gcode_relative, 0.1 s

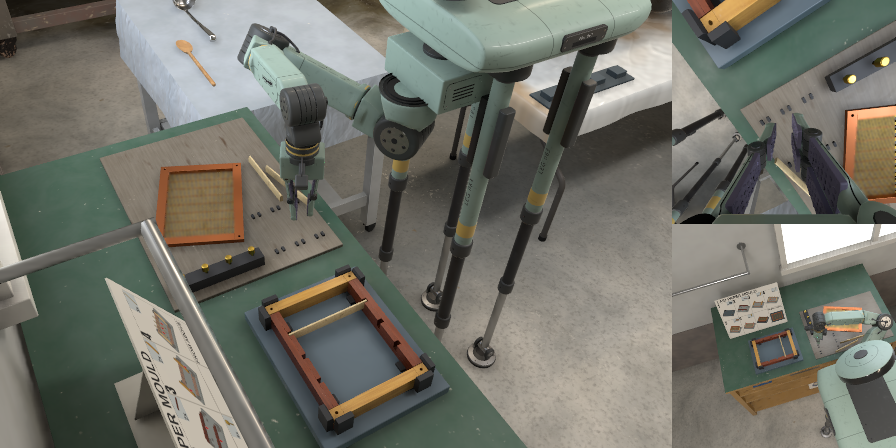R 520 69 113, 1 1 -100, 87 -49 0, 19. Base. Camera 963 899 990, -38 -60 -70, -86 50 4

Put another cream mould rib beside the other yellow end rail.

G91 G1 X-10.2 Y-28.3 Z-0.1 A-0.1 B-0.4 C7.5 S19.3
